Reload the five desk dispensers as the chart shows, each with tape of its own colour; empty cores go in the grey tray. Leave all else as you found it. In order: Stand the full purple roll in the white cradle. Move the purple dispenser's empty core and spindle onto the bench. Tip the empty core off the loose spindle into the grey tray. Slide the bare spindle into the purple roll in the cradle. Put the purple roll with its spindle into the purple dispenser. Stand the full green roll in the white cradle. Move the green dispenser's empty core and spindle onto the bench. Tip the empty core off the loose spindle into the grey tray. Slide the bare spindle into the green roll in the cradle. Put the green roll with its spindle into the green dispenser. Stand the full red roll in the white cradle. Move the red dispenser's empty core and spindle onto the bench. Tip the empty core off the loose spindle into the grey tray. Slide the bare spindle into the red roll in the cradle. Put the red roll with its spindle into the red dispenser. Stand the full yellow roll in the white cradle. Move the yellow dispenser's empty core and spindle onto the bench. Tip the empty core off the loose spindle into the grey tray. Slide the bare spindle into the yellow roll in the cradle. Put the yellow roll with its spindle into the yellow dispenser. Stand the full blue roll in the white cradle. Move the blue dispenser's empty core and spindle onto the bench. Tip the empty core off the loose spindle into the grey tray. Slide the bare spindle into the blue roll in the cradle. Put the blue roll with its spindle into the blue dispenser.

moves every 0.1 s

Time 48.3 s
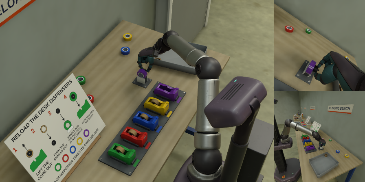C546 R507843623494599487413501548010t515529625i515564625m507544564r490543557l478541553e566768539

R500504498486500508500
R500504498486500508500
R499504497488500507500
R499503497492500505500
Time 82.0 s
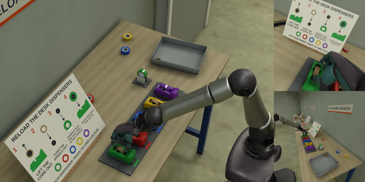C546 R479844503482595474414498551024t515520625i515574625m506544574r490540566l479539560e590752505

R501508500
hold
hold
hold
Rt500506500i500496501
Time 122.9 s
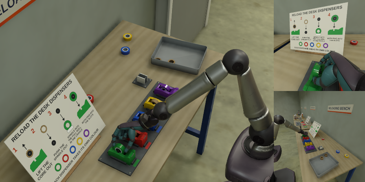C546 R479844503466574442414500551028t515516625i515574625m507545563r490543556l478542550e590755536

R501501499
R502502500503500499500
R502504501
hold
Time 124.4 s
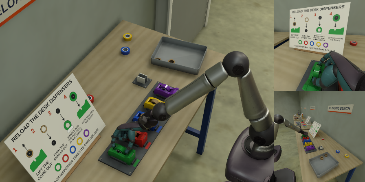C546 R478846503468577445414500550032t515514624i515577625m507545563r490543556l478542550e590754532

Rt499496500i499503500
hold
Rt499495500
Ri499503500
Rt499495500
Rt499495500
Rt499494500i499503500
R503492503
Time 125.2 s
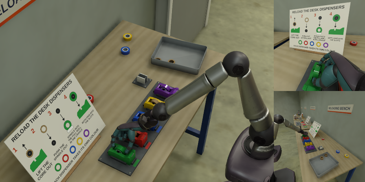C546 R478845503468577445414500550034t515512624i514579625m507545563r490543556l478542550e590754532

R505478507t499494500i500503500
R509467518503498500500t499488499i500508500m500499504r500499502l500499501
R512463534508495499500t500497500i501506500m500498507r500498506l501498505
R515470549514493499500t501500500m500498507r500498505l501498504
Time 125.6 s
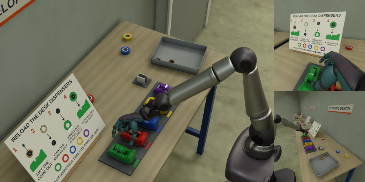C546 R481837509469579447413499549047t514503624i514586625m507543567r490542558l478541552e597752536

R516477559517491498500t501504500i501500500m500500506r500497504l501498506
R517486562519490498500m500501504r500499505l500500503
R517491563519489498500m500501503l500500503e521506531
R517495564519489498500e520508531
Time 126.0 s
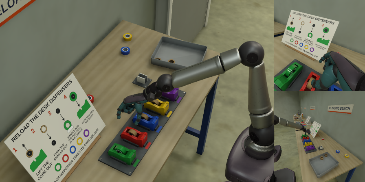C546 R487831533477591464407490535043t515507624i515586625m507543573r490540565l478540558e606752545

R518497564519489498500r500500502l501500502
R515497563520489498500r500500501
R511498561520489498500
R500499558521489498500m500500501
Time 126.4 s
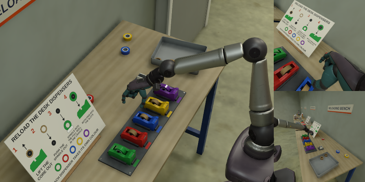C546 R492831556483597484403486520043t515507624i515586625m507543574r490540566l479540559e611755554

R486499553521489498500l500499500
R471499547521489498500
R457499540520489498500
R448500534520490498500
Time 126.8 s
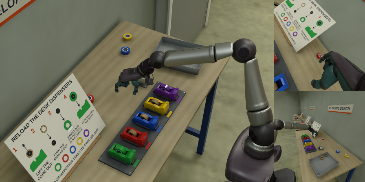C546 R481831573487599506401486503043t515507624i515586625m507543574r490540566l478539559e604762560

R444500531520490498500
R441500528521490499500e444537505
R440499525521489499500
R438502518521489499500
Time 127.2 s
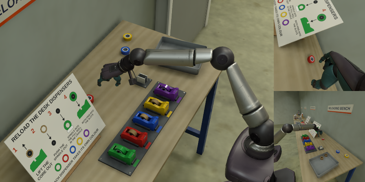C546 R461831584487595529401490487043t515507624i515586625m507543574r490540566l478539559e585774563

R438505507521489499500
R445516497520490499500
R456529492519490499500
R470537492516492499500
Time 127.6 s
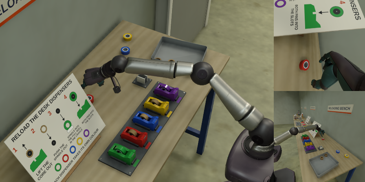C546 R442838585485587548404498473043t515507624i515586625m507543574r490540566l478539559e565789557

R482537494512494500500
R491530497508496501500
R498523499
R500515499
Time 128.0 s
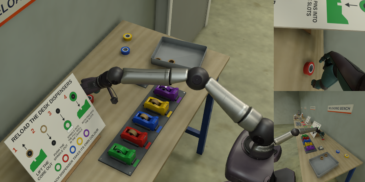C546 R439848584482582555405500469043t515507624i515586625m507543574r490540566l478539559e561794554

R501508500
R501503500
hold
hold
hold
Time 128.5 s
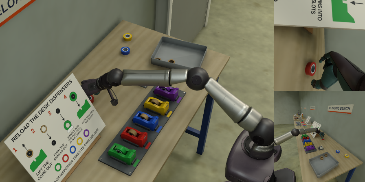C546 R438850584482582555405500469043t515507624i515586625m507543574r490540566l478539559e560795555

R502505498
R502511496t500504500i500496500
R502516497t500505500m500500499
R501515498t500504500m499500500
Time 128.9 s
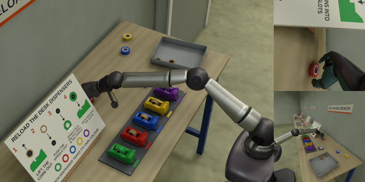C546 R439853583482582555405500469039t515510624i515583625m507543574r490540566l478539559e560795555

R502512500t500505500i500495500m500500499
R501508500t500499500i500499500m500500501
Rt500499500i500501500
Rt500499500
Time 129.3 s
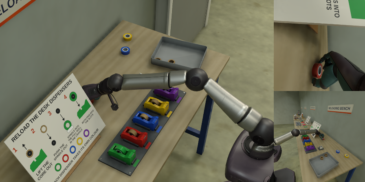C546 R438857583482582555405500469037t515511624i515582625m506543575r490540566l478539559e560796555

hold
Rt500505500i500495500m500500499
Rt500505500i500495500
Rt500505500i500495500
Rt500504500i500495500
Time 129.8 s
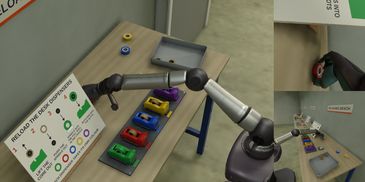C546 R438857583482582555405500469031t515515624i515578626m506543574r490540566l478539559e560796555

Rt500501500i500497500
Rt500507499i500492499m500500499r500501498l500501499
Rt501513498i501488498m500500497r500500497l501500497
Rt501514498i502486498l501501497
Rt501515498i502485497m500500497r500500497
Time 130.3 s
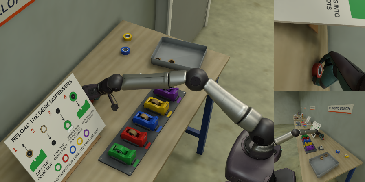C546 R438857583482582555405500469028t515517624i515576625m506544572r490540563l479539557e560796555

Rm500500497r500500497l501501498
Ri501485497m500500497l500500498
Rt501515498m500500497r500500497l500500498
hold
Rm500500497r500501497l500501498
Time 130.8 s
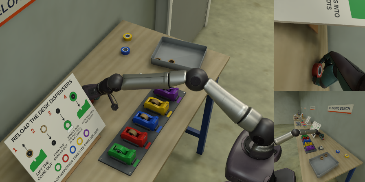C546 R438857583482582555405500469028t515516624i515576625m506544567r490540560l479540554e560796555

R503493501498501500500
R506481503496502500500
R512471507492504501500m500501498r500501498l500501498
R520468511487506502500e517487517
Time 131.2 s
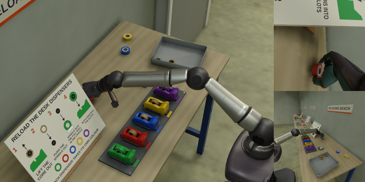C546 R440852584483584552404498471028t515516624i515576625m506544565r490541557l478541552e561794556

R526472516482509502500e523488522
R528473518480510502500m500501499r500502499
R529475518479510502500
R529475518480510502500
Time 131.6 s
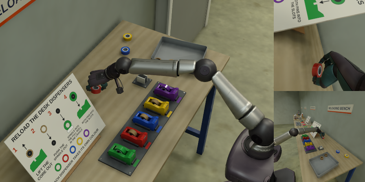C546 R448844588485592536402492481029t515516624i515576625m506545563r490542556l478542551e570789563

R530478518479510502500
R531480518479510502500
R533485519479510502500
R534490520480509502500
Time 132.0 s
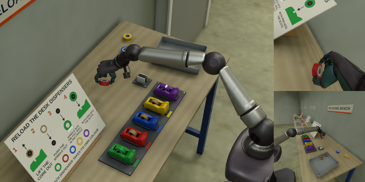C546 R459836594485598511401486498029t515516624i515576625m506545563r490543556l478542551e580786570

R535494521480510502500
R535497521479510502500
R535499521479510502500
R536500521479509502500
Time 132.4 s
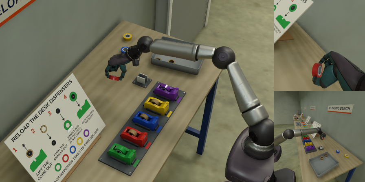C546 R470835600483598492402484512029t515516624i515576625m506545563r490543556l478542551e591785577

R536500521479509502500e532508521
R537500521479510501500e533509520
R537500521480510501500
R537501520480510502500
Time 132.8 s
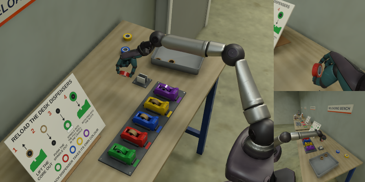C546 R483835607478592468405488529029t515516624i515576625m506545563r490543556l478542551e603787584

R536501520480510502500
R536501520479510502500t500516498
R535500519480509502500
R534501518481509502500
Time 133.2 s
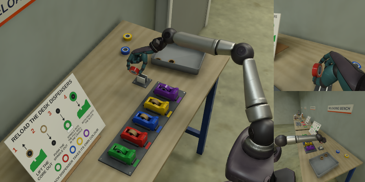C546 R494835613472583451409493541029t515516624i515576625m506545563r490543556l478542551e614790588

R529504515484507502500
R521511511488505501500
R513516506493503500500
R506517503
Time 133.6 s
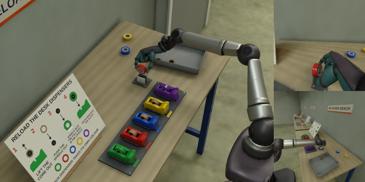C546 R503837618465572440413499549029t515516625i515576625m506545563r490543556l478542551e621794591

R503513501499501500500
hold
hold
hold
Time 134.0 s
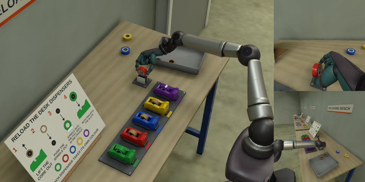C546 R504842618465571439413500550029t515516625i515576625m506545563r490543556l478542551e622795592

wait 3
R500499498
R500499497
hold
hold
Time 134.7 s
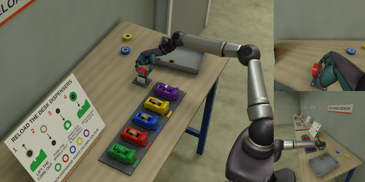C546 R504842618465571439413500550029t515516625i515576625m506545563r490543556l478542551e622795592

hold
R500500499
R500502499
R500504499499499501500
R500503498
R500502497
